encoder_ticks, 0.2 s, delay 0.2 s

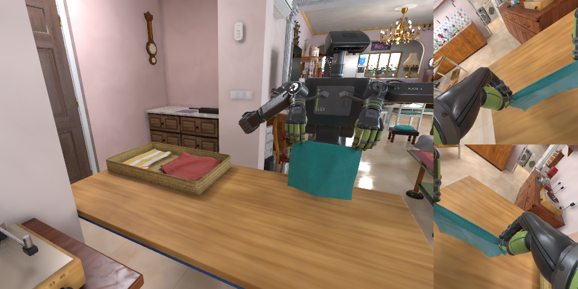R joints 55 32 -45 130 40 -107 65, 437 -98 1041, 5 14 -99, 100 2 5, 1, tips 16 34 125, 22 50 126, 4 50 126, -13 47 122, -27 49 110. L joints 96 44 -90 130 56 -81 91, 439 92 1043, 5 -14 -99, -100 1 -5, 0, tips 16 -35 125, 22 -49 125, 4 -50 125, -13 -47 122, -28 -49 110. Torso joints 443. Base. Camera 1334 -21 1295, -85 -44 -31, -46 89 -1
2675,2410,1541,3531,2503,825,2793,1,16,34,125,22,50,126,4,50,126,-13,47,122,-27,49,110,3141,2546,1019,3524,2682,1127,3087,0,16,-35,125,22,-49,125,4,-50,125,-13,-47,122,-28,-49,110,443,0,0,2048

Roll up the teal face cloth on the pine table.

2669,2411,1537,3529,2497,833,2791,0,17,53,119,20,40,122,5,44,123,-13,47,121,-27,49,110,3135,2546,1015,3522,2674,1130,3087,0,17,-55,118,20,-41,122,5,-47,123,-13,-47,122,-28,-49,110,443,0,0,2048
